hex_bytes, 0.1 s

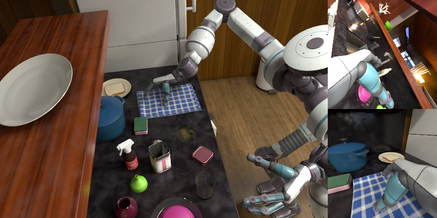R -118 981 1093, -34 82 -46, -87 -9 48, 100, tips 21 -2 153, 30 118 155, 6 118 154. L 201 709 417, -96 3 29, 28 -14 95, 119, tips 21 13 152, 30 -130 154, 6 -130 154. Camera 1008, -5 69 72, 100 7 0

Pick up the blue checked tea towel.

7FA801806800800800289800800800800800800800800800800800800800800800000800800800800800800800800800
